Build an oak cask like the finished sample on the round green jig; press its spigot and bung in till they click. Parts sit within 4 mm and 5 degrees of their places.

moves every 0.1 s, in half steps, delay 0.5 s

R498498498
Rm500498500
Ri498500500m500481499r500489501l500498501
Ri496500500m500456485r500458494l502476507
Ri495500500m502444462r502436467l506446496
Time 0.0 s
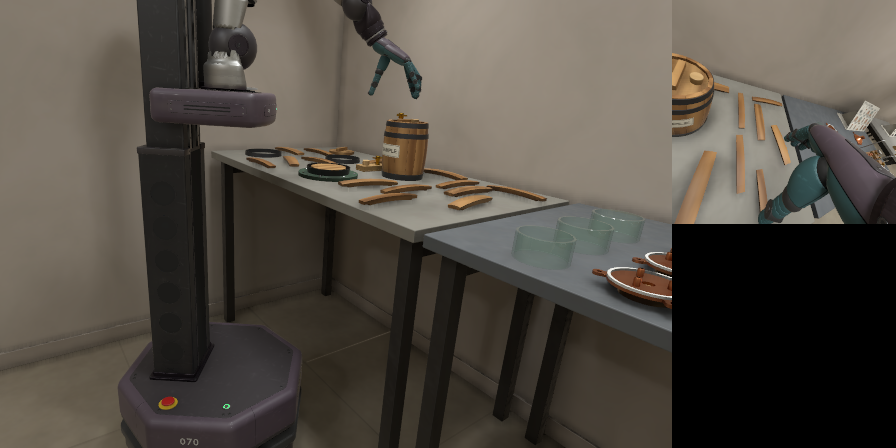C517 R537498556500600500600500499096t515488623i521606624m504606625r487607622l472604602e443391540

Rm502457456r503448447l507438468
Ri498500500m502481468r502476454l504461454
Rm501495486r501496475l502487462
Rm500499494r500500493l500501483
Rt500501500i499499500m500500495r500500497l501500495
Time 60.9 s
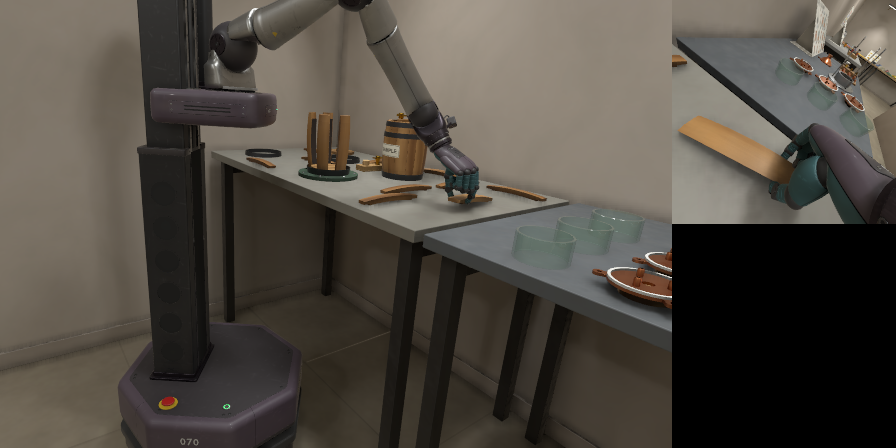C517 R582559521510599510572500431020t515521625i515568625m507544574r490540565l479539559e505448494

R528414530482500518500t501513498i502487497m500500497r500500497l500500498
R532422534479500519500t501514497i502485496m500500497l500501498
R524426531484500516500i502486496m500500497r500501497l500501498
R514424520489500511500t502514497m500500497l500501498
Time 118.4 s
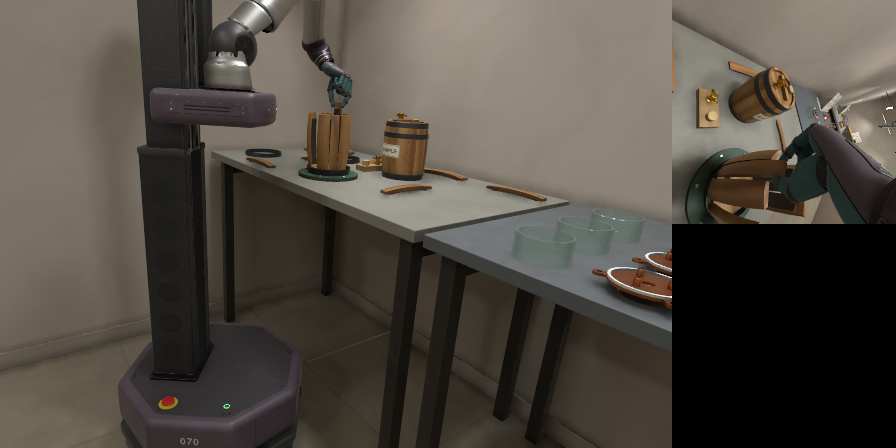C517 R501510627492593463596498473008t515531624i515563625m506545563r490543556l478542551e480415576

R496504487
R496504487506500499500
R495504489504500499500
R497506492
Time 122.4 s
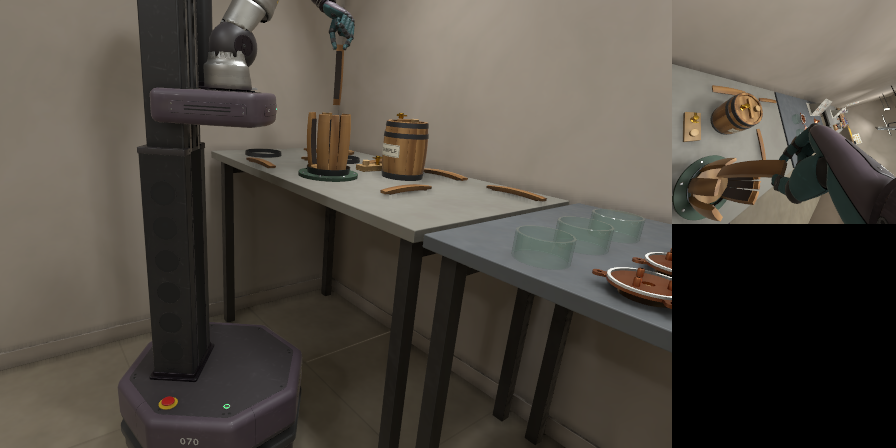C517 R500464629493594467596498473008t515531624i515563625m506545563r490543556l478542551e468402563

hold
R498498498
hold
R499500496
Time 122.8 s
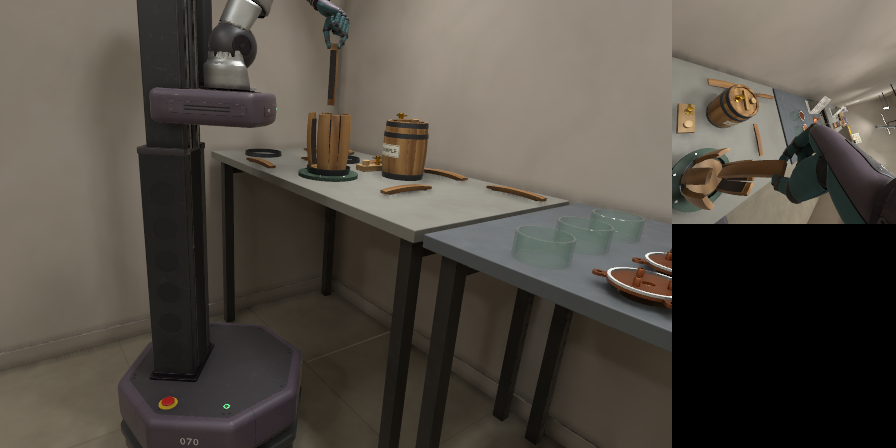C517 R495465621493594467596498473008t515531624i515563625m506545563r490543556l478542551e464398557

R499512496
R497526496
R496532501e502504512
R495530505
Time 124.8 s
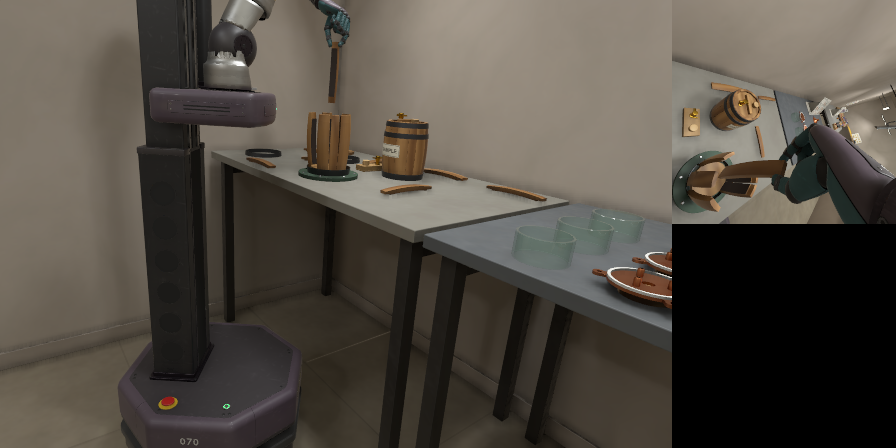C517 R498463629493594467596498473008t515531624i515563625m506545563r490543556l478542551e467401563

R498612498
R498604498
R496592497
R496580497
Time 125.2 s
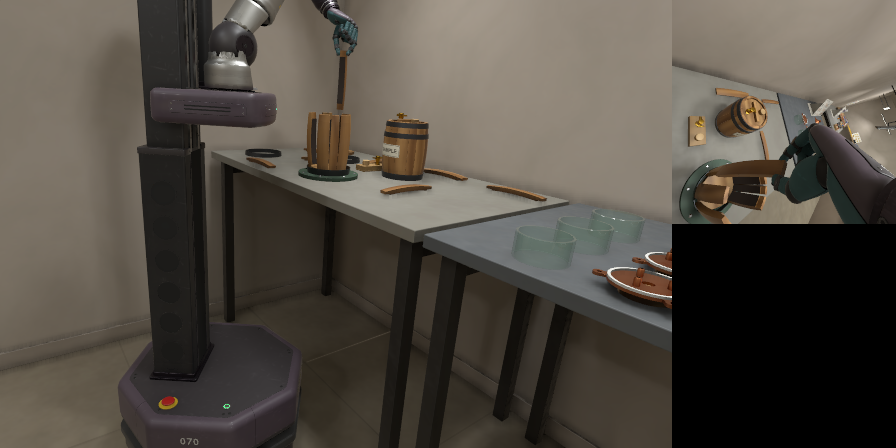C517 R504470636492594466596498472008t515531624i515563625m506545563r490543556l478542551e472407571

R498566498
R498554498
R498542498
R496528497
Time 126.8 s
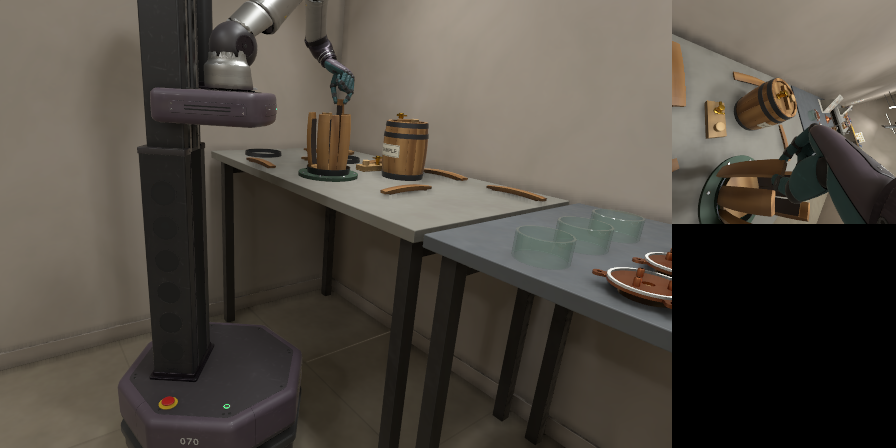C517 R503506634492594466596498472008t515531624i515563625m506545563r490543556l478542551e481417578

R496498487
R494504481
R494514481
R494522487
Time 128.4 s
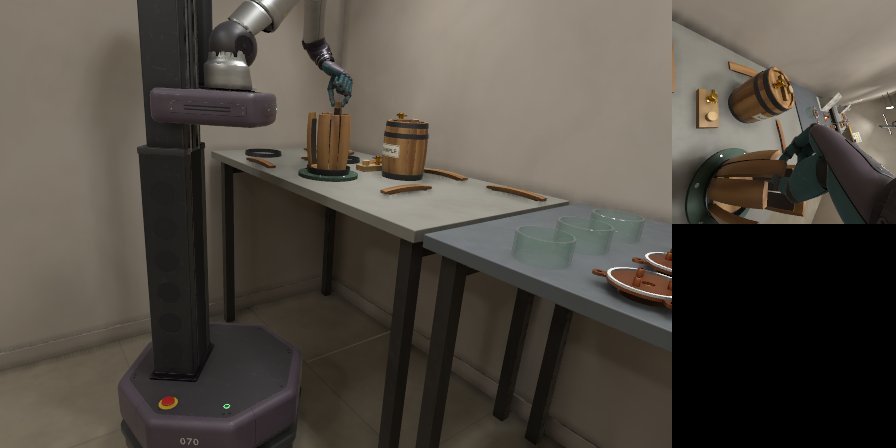C517 R501509627492593463596498472008t515531624i515563625m506545563r490543556l478542551e481415575

R494510483508500497500
R494508483508500497500
R494506485
R495506489504500499500
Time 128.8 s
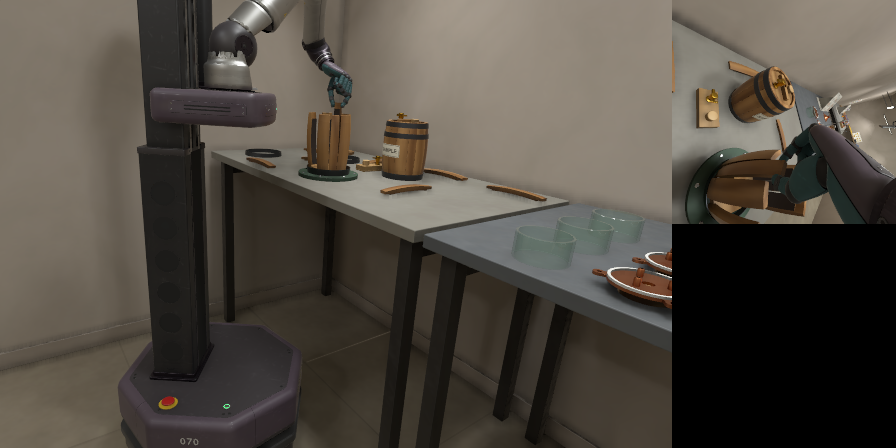C517 R501510627492593464596498473008t515531624i515563625m506545563r490543556l478542551e481415575

R497506494
R497508494504500499500
R497508490504500499500
R497506492
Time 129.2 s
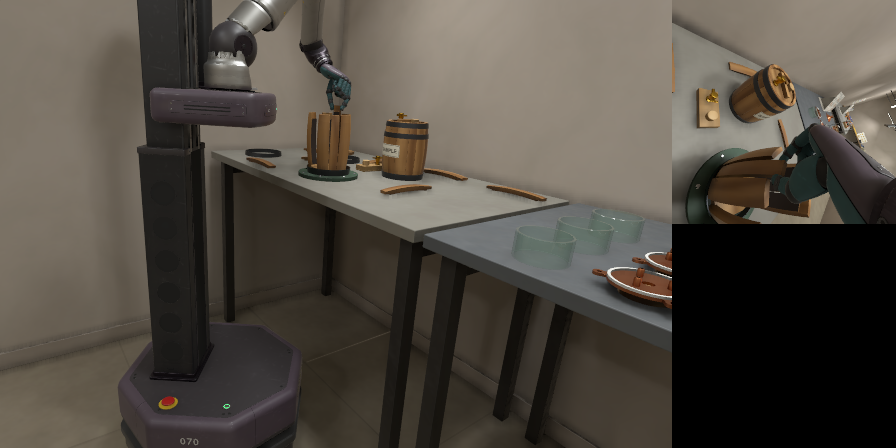C517 R501512625494595468596497473008t515531624i515563625m506545563r490543556l478542551e480413573

hold
R496504497
hold
hold
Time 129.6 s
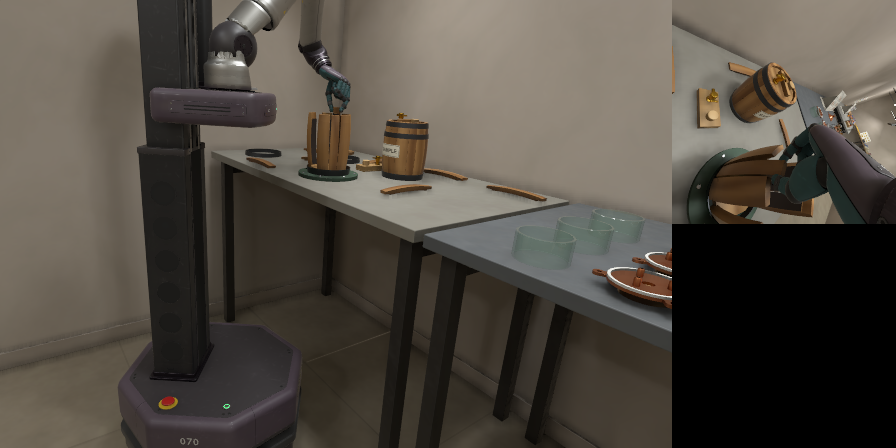C517 R500514623495595470596497473008t515531624i515563625m506545563r490543556l478542551e480413572

R496496497
R498488498
R500488500500500498500
R500490502501500496500t503519494i503481493
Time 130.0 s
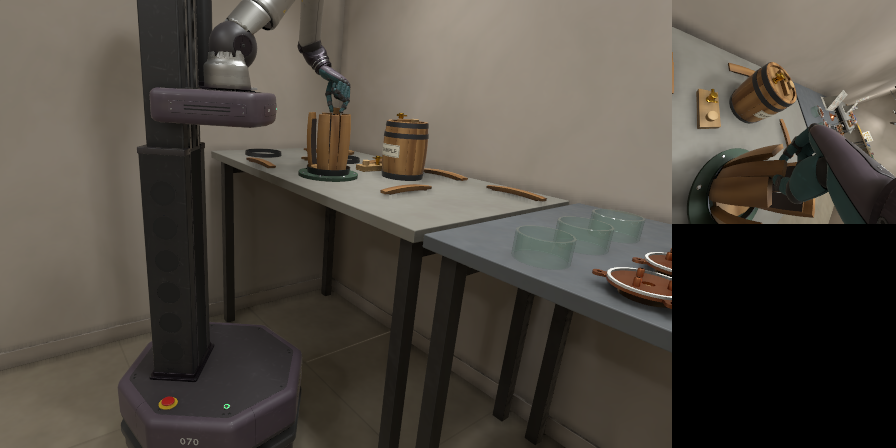C517 R500514623495596471596497473008t513531624i515563625m506545563r490543556l478542551e480412571

hold
hold
hold
hold
hold
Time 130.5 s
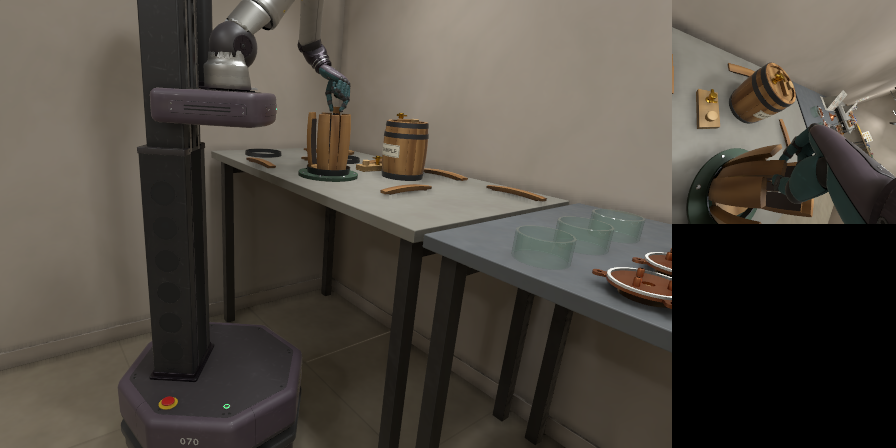C517 R500513623495596471596497473008t515531624i515563625m506545563r490543556l478542551e480412570

hold
hold
hold
hold
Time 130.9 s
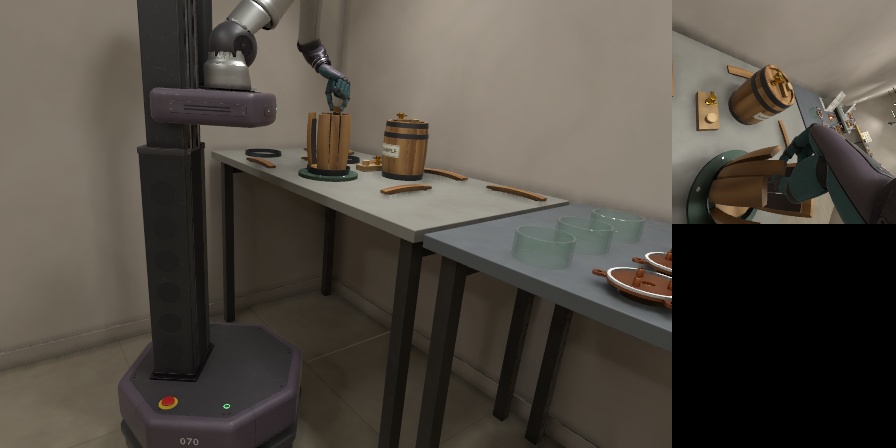C517 R500512623496596471596496473008t515531624i515563625m506545563r490543556l478542551e479412571

hold
hold
hold
R498500498
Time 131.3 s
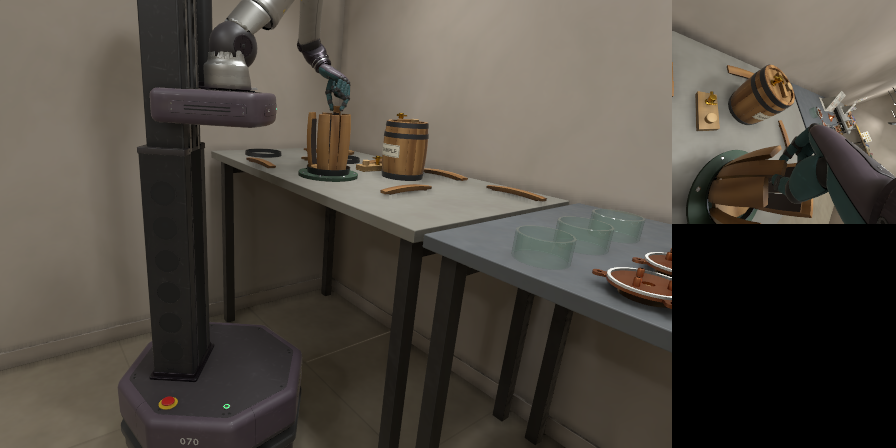C517 R500512623496596471596496473008t515531624i515563625m506545563r490543556l478542551e479412571

R498504498
R496506497
R497506496
R497504496e496498503
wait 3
R497502492504500499500
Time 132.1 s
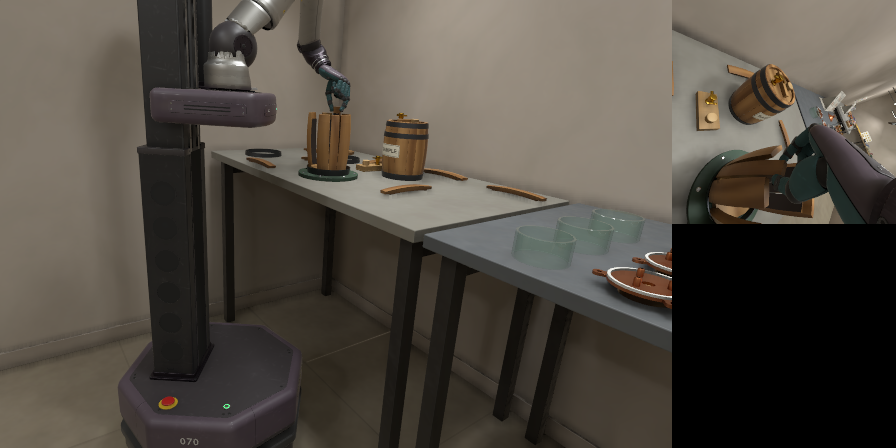C517 R500513623496596471596496473008t515531624i515563625m506545563r490543556l478542551e480412571

R496506485508500499500
R496510485
R497512492
hold
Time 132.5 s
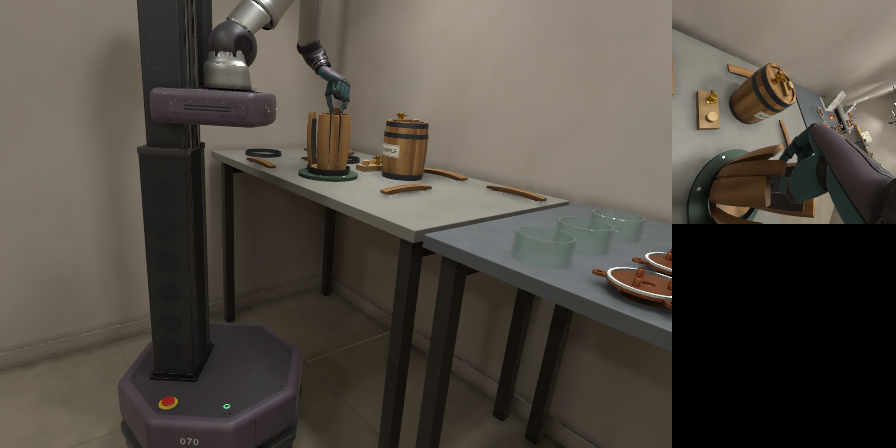C517 R500514623496596471596496473008t515531624i515563625m506545563r490543556l478542551e479412572

hold
hold
hold
R498504500
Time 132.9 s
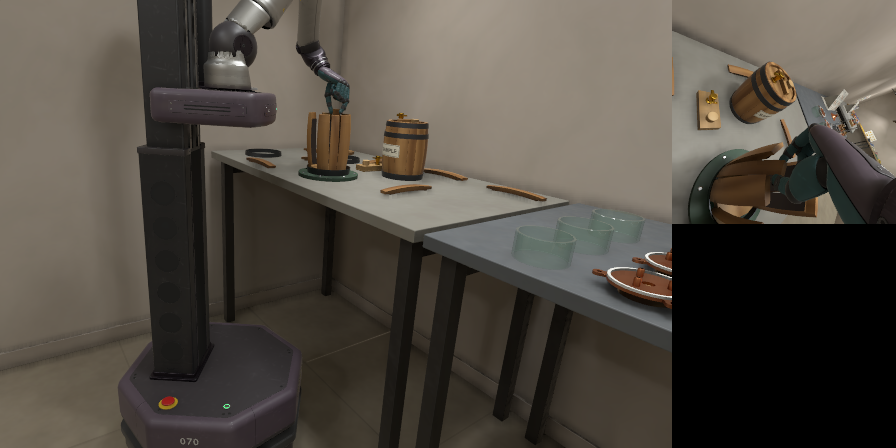C517 R500515621497597475596496473008t515531624i515563625m506545563r490543556l478542551e479411570

R498508500
hold
hold
hold
Rt502514496i502486496
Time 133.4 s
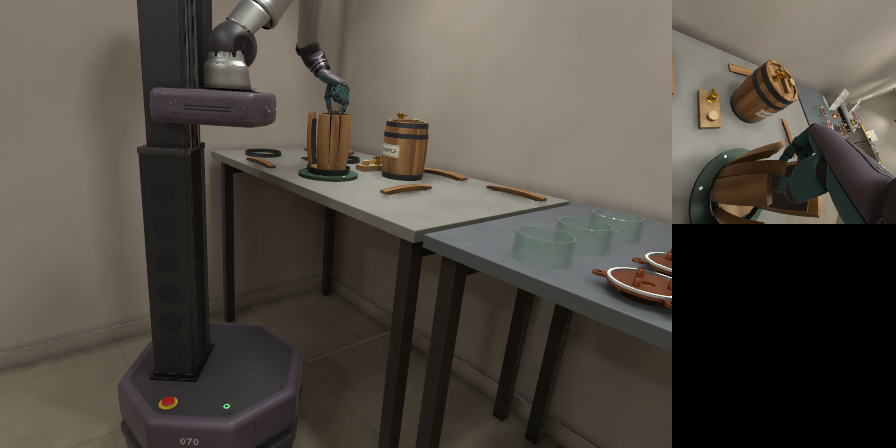C517 R500516621497597475596496473008t515531624i515563625m506545563r490543556l478542551e479411570

Rt501505499i501495499
Rt500499500i500501500
Rt500497500i500503500
Rt500495500i500505500
Rt500485499i500514499m500498503r500499502l500499504
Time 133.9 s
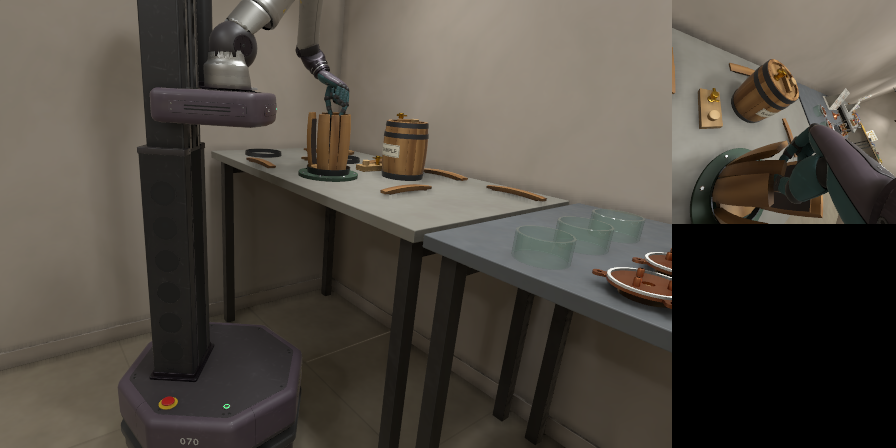C517 R500518622497597475596496473008t515531624i515563625m506545563r490543556l478542551e480412571

Rt500488500i500511500m500498507r500498506l500499503
Rt500490500i500507500m500499509r500499504l501498506
Rl500500503
Rt500497500m500501505r500500502l500500503
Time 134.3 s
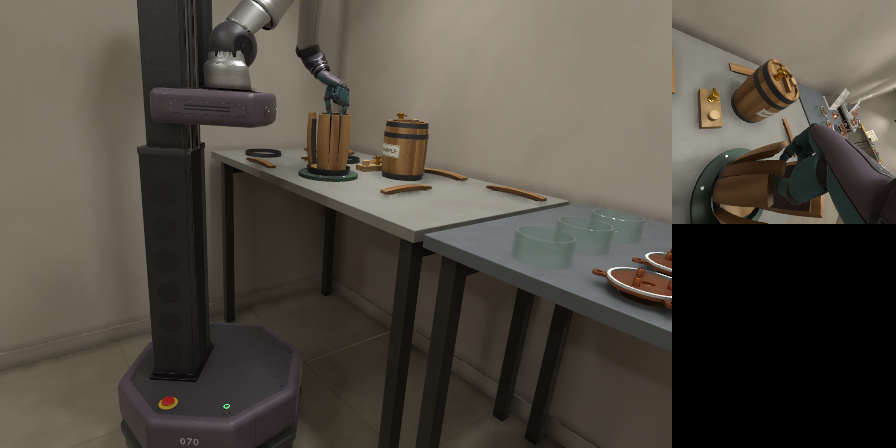C517 R500518622497597475596496473012t515528625i515566626m506545563r490543556l478542551e480412571

R498496498t501500500l500500502
R497476494t500501500
R495454489t500502500r500500502
R495440489r500500502l501500501
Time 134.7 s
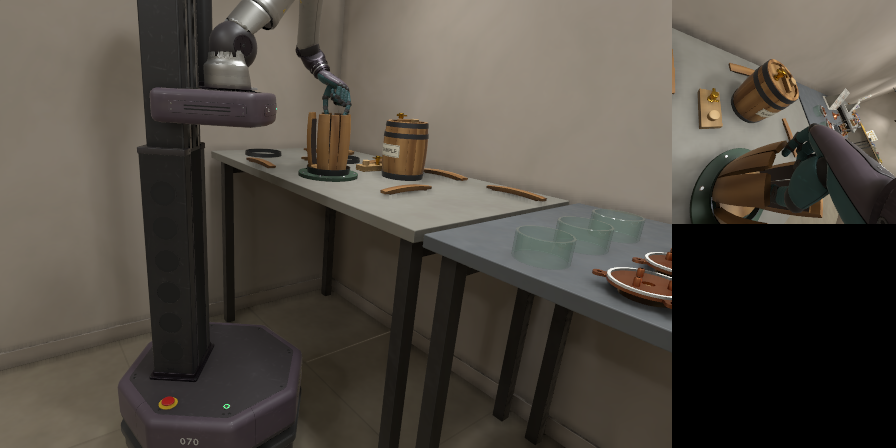C517 R500518621497597475596496473029t515516625i515577625m506543571r490541561l478540555e480412571

R497442494r500500502
R498460498r500500502
Rl500499501
Rr500499501
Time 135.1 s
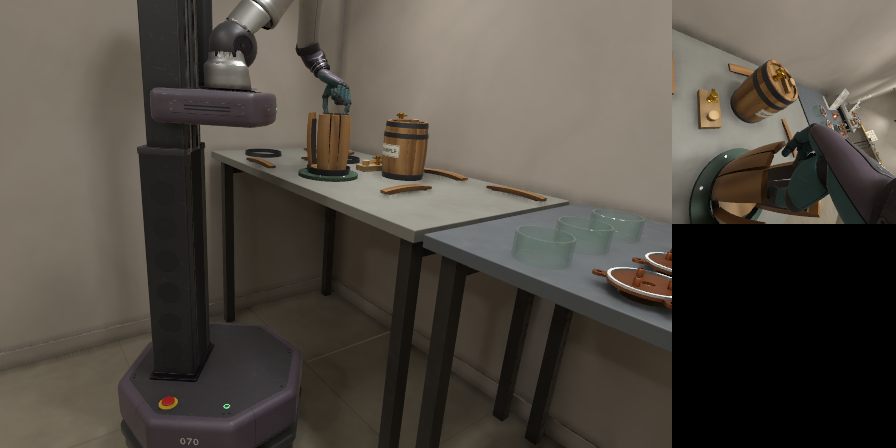C517 R500515621497597475596496473030t515516625i515577625m506544574r490541563l478540558e479411570

hold
hold
B501499503
B504497512
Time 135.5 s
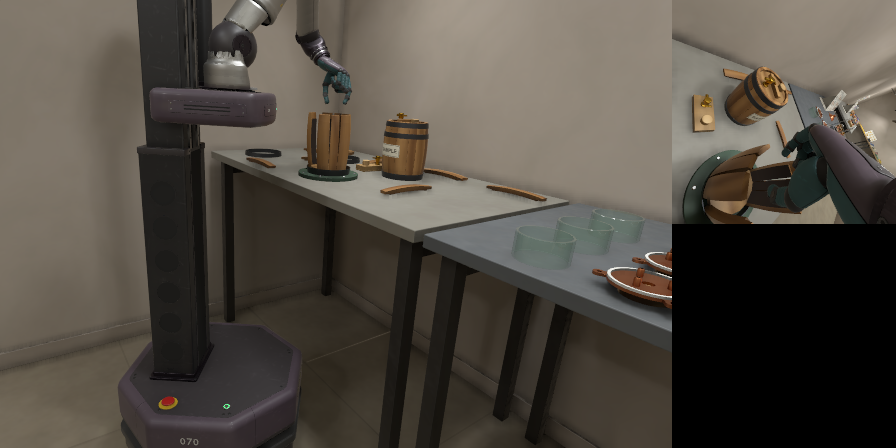C517 R500507620497597475596496473029t515516625i515577625m506544574r490541565l479540559e476407565

B508494524
B511491537
B515488548
B518486558
B521485565
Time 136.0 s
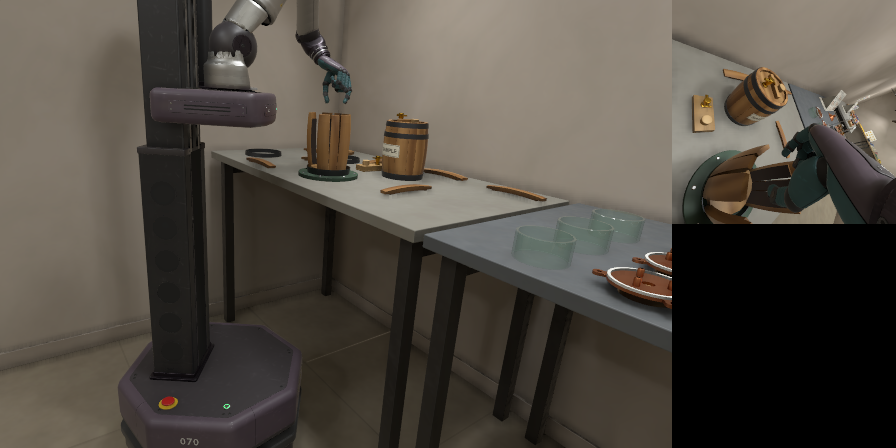C517 R499506621497597475596496473029t515516625i515577625m506544574r490540566l479539560e476406565

B523484571
R498500498 B524483574
B524483575
B523484574
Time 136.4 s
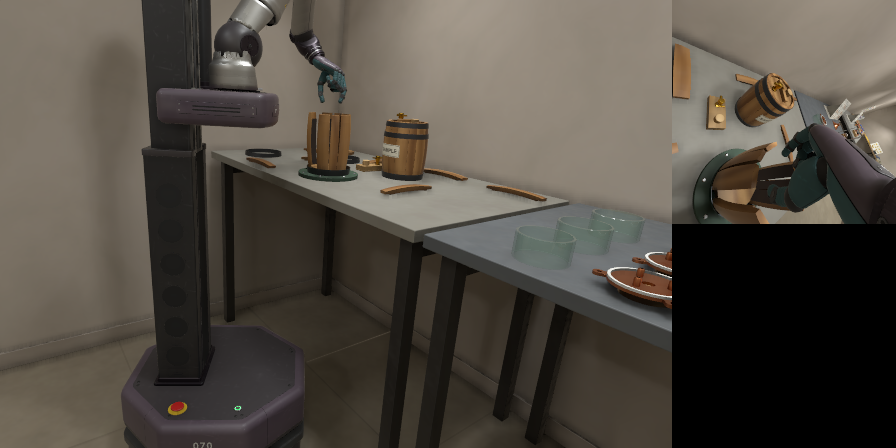C517 R495506625500597475599496483029t515516625i515577625m506544574r490540566l479539560e477406567

B522484570
B520485564
B518487556
B515489547
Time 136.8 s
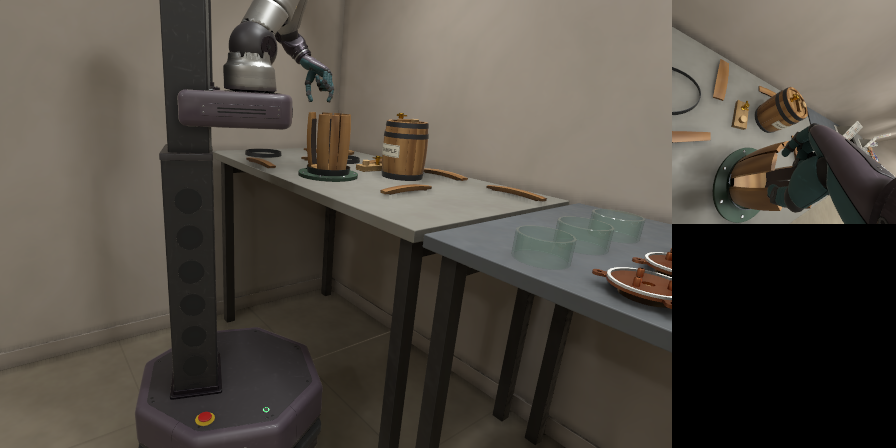C517 R484506632505597475600496505029t515516625i515577625m506544574r490540566l479539560e479406572

B511492536
B507494523
B503497510
hold
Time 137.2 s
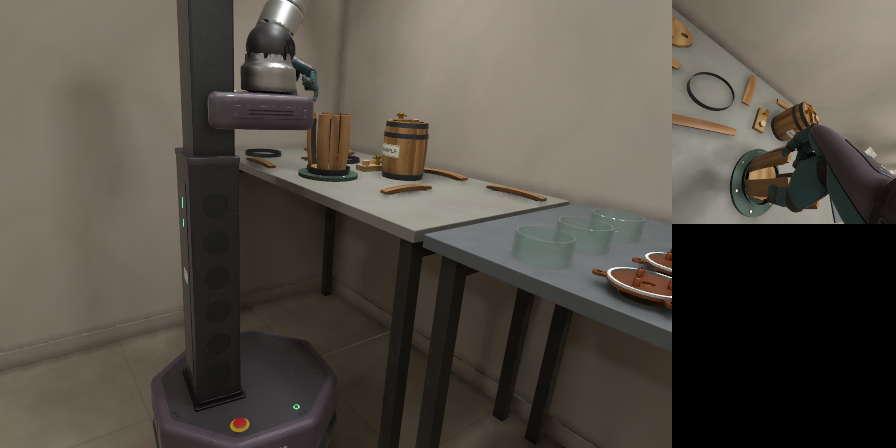C517 R472507637510597477597496526029t515516625i515577625m506544574r490540566l479539560e480406577

hold
hold
hold
R527498493510498503500t500497500i500503500
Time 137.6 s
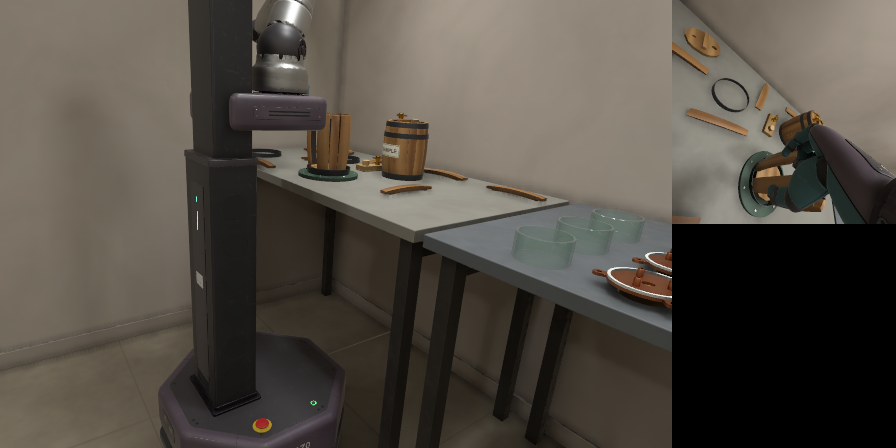C517 R465507639513597478593496537029t515516625i515577625m506544574r490540566l479539560e480406580

R558498489519496509500t500493500i500508500
R599498483532496514500t500493500i500507500
R628498478542494520500
R649498475547492522500
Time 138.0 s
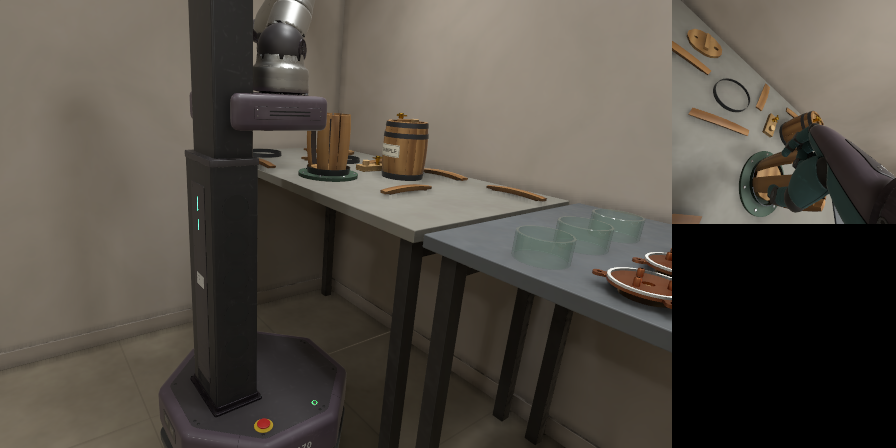C517 R465507639513597478593496537029t515516625i515577625m506544574r490540566l479539560e480406580

R655498474547492522500
R657498474546492522500
R654498476542492520500
R642500476534492517500
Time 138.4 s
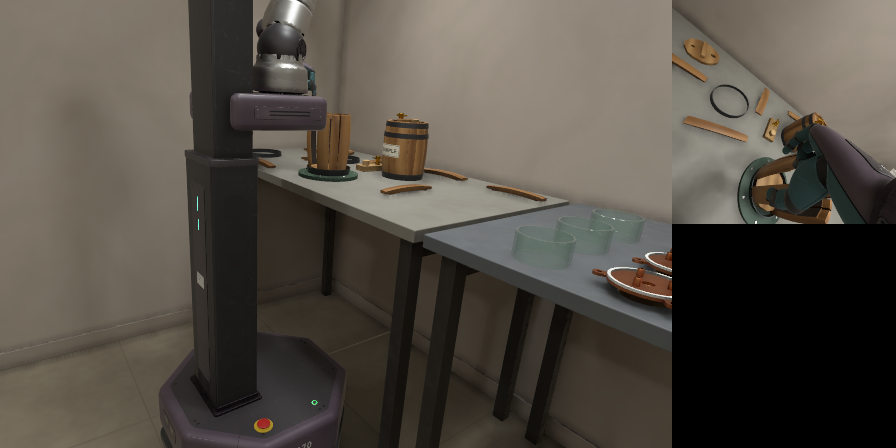C517 R474507638509599488592496538037t515511625i515583626m506544574r490540566l479539560e483402572

R630500479528492516500
R624502480524492513500
R630502481522494513500
R638500480521494513500
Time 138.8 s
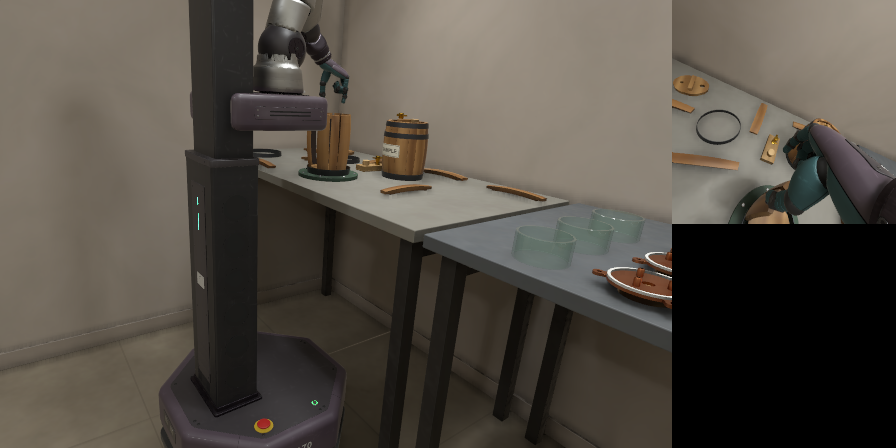C517 R501507635495598517591497542039t515510625i515584626m506544574r490540566l479539560e485394550

R650496481517492510500
R656496480513492508500
R658498482510492503500
R658500482506492503500e576554486
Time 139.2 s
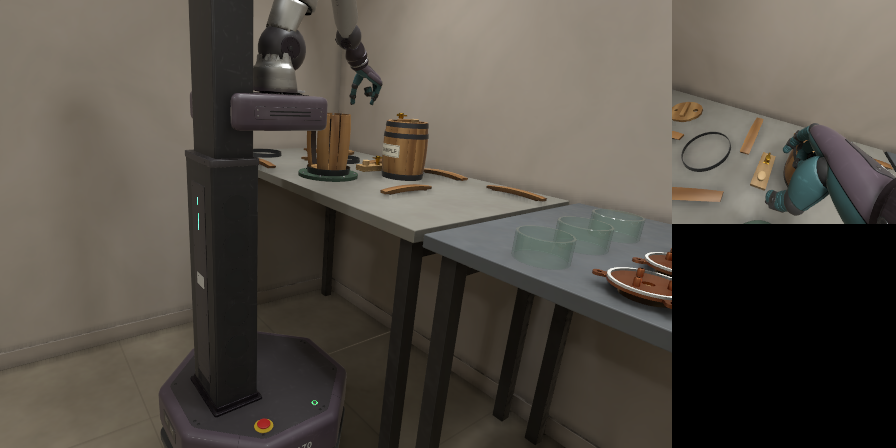C517 R525507632484592535589498546039t515510625i515584626m506544574r490540566l479539560e491395543

R658500482502492500500
R656500482498492500500
R653498484495494495500
R649500485491494493500
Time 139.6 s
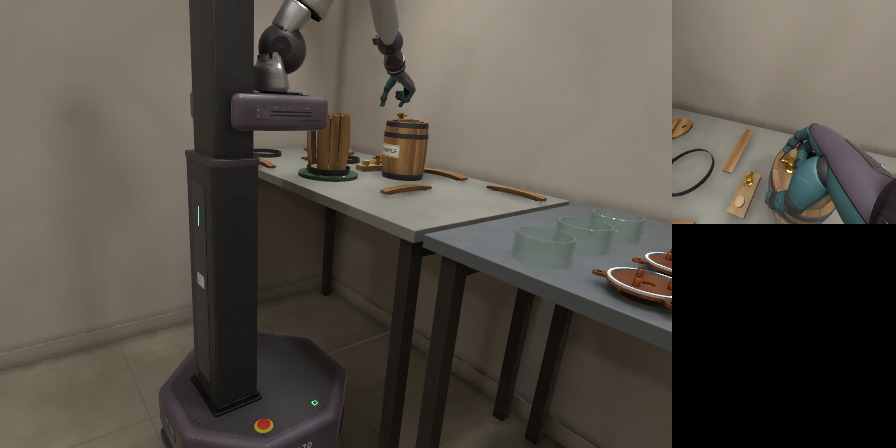C517 R551507629476587543587499550039t515510625i515584626m506544574r490540566l479539560e511403533

R637514488491494493500
R616538491491494495500
R582578493
R547612496497498496500
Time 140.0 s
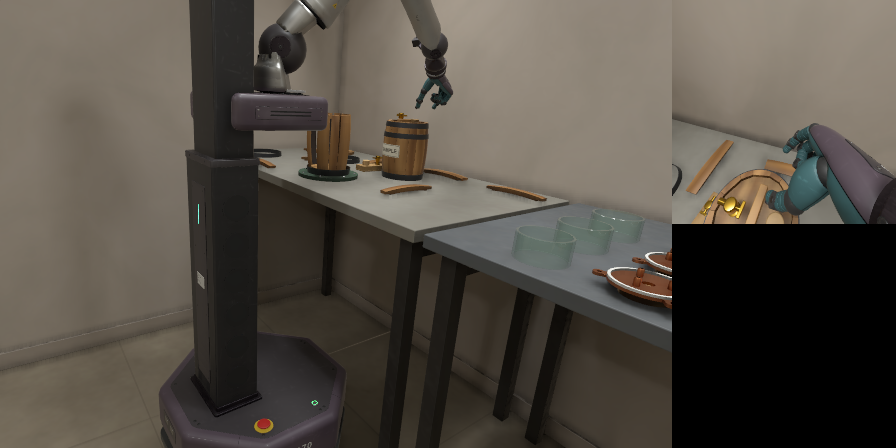C517 R579507626472586543584500554040t515510625i515584626m506544574r490540566l479539560e524413533

R519638496
R504646499
R500646498
R498638500
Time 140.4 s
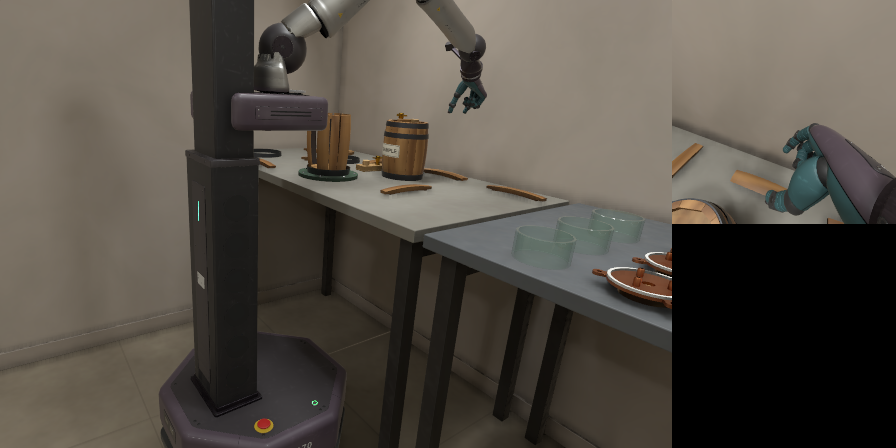C517 R605510623473589537582500558040t515510625i515584625m506544574r490540566l479539560e534424540

R498612500
R498580498
R498542498
hold
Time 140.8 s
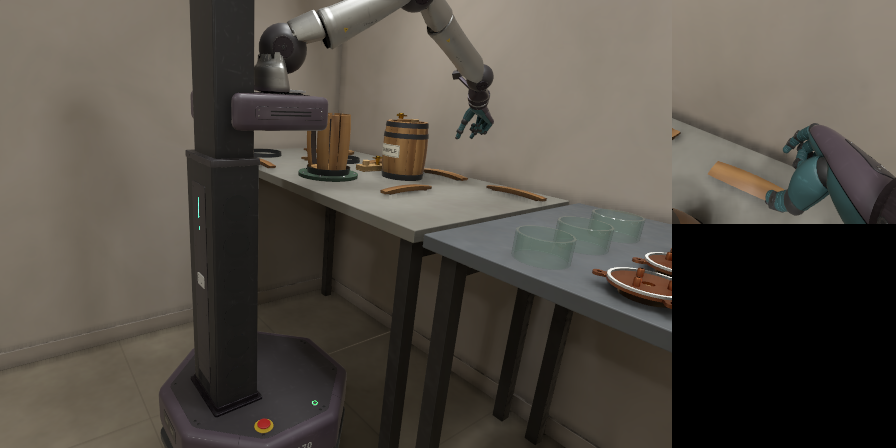C517 R611533623474590535581500559040t515510625i515584625m506544574r490540566l479539560e543441541

hold
hold
hold
hold
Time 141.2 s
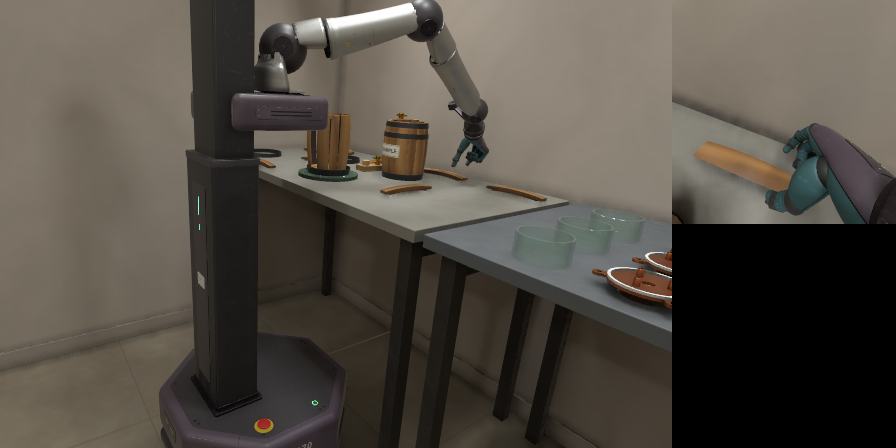C517 R611554623474590536581500559040t515510625i515584625m506544574r490540566l479539560e549456541

R496496501
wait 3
R498502500t500502500i500499500
R498516500t500506500i500495500
R498532500
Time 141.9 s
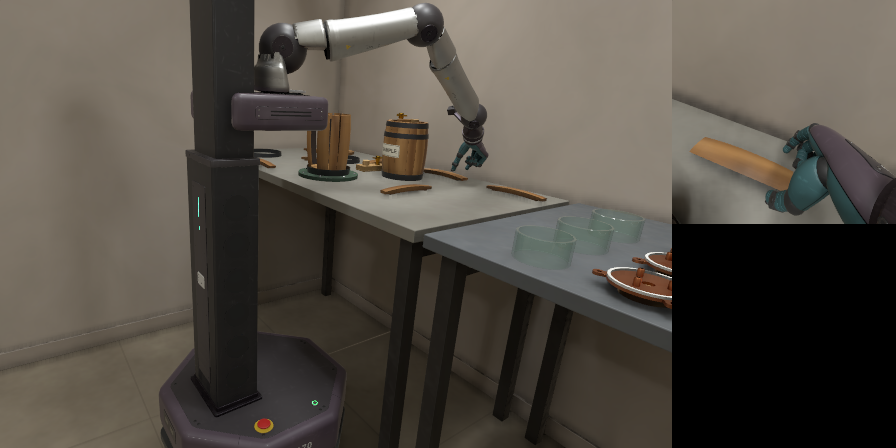C517 R611556623474590536581500559040t515510625i515584625m506544574r490540566l479539560e549458541

R498540500i500495500
R498538500t500503500i500495500
R498524500500500500500t500503500i500495500
Rt500503500i500495500
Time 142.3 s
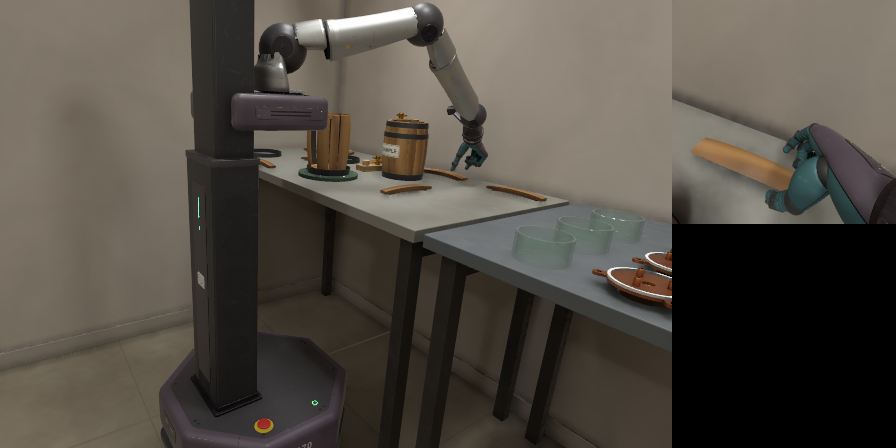C517 R611557623474590536581500559039t515510625i515584626m506544574r490540566l479539560e549458541

Rt500504500i500495500
R498498498t500504500i500495500
Rt500505500i500495500
Rt500505500i500494500
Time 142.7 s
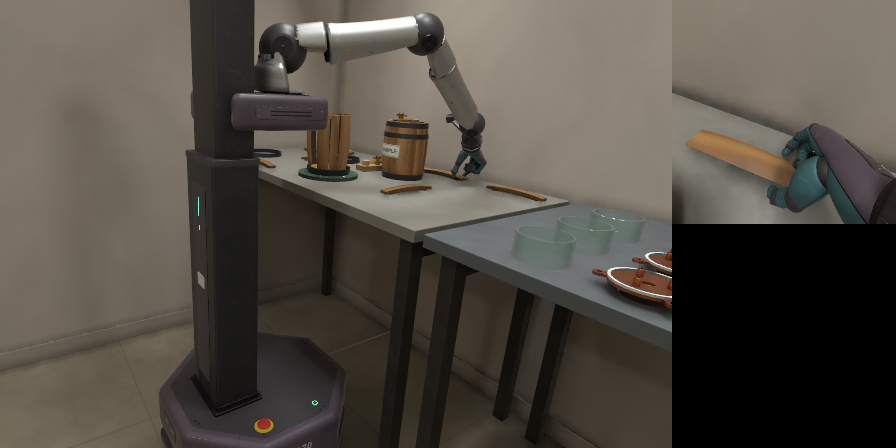C517 R611564623474590536581500559030t515516625i515577626m506544574r490540566l479539560e550463541

Rt500505500i500494500
R498494500t500503499i500496499
R498474502495500495500t501509498i501491498m500500498r500500498l500501498
R496448503487500490500t502514497i502486496m500500497r500500497l501500497
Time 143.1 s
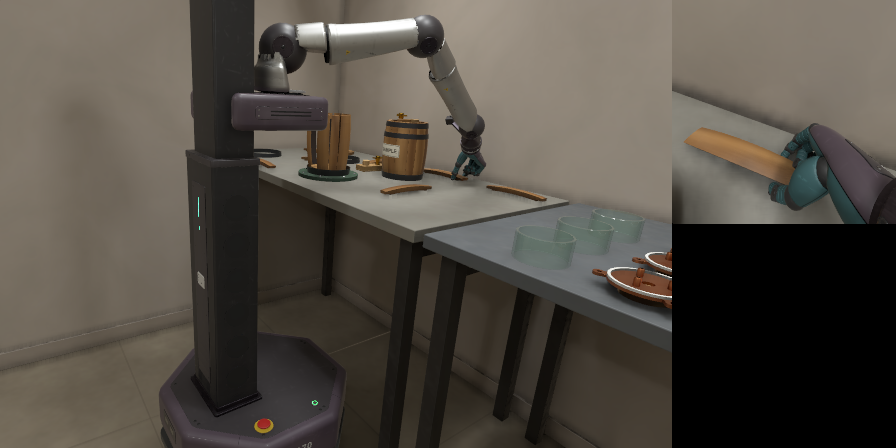C517 R611564623474590535581500559023t515520625i515571626m506544574r490540566l479539560e551464541

R493422507482500485500t502515497m500500497l501501497
R489408509478500483500t501516497i502485496m500500497r500500497l501501497
R488402513474500482500m500500497r500500497
R486400516472500480500m500500497l500500498
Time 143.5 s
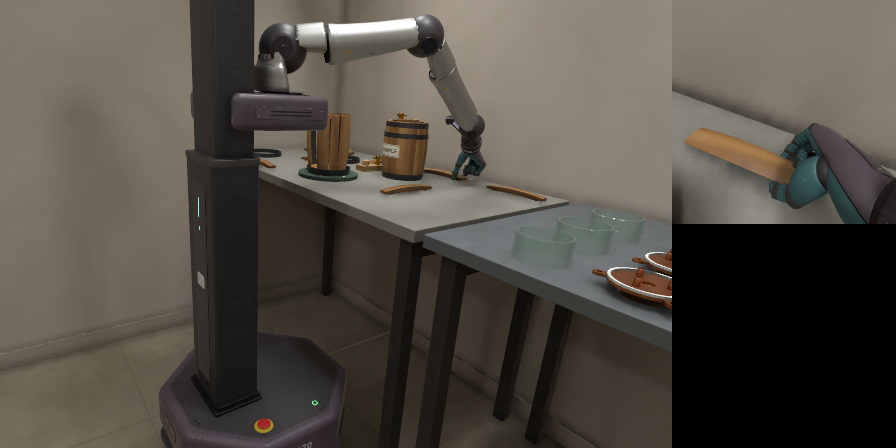C517 R611564623474590535581500559020t515521625i515569626m506544574r490540566l479539560e551464541

R483402522469500478500m500500497r500500497l500500498
R479404525467500475500
R471412535461500473500m500500497r500501497l500501498
R468420540460500470500
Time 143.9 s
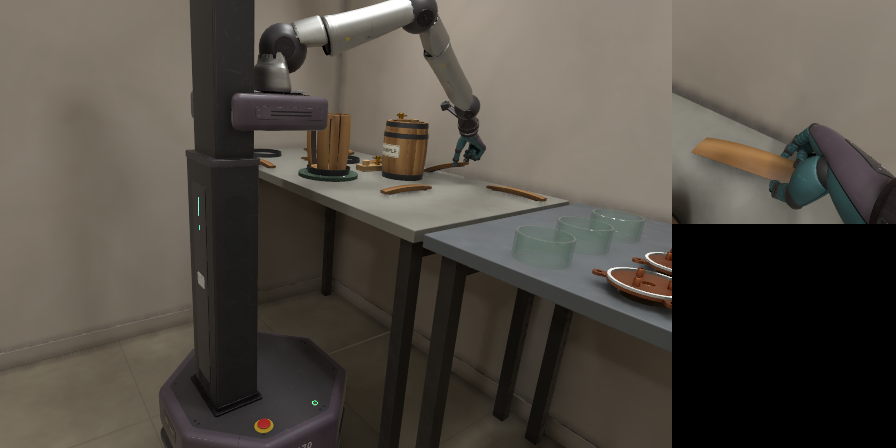C517 R610551624482595525581500559018t515523624i515568625m507544570r490540562l479540556e546450547

R473420537467500475500m500500497l500501498
R483418524478500483500r499501499
R493426507
R496440499494500497500m500501499r499501499
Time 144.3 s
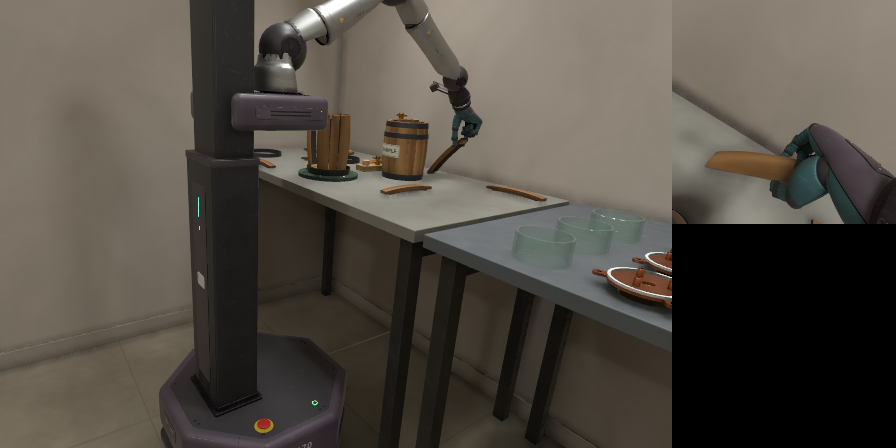C517 R607534627496600506581500559017t515524624i515568625m507544567r490540559l479540553e532432564

R498462498
hold
Rr500501499
hold
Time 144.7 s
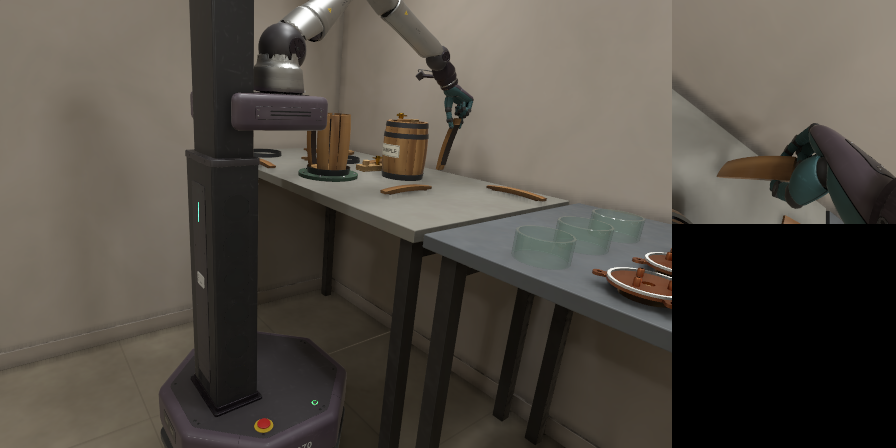C517 R604520633509599487581500559017t515524624i515567625m507544564r490541557l478541551e512425582

hold
hold
hold
R501498496
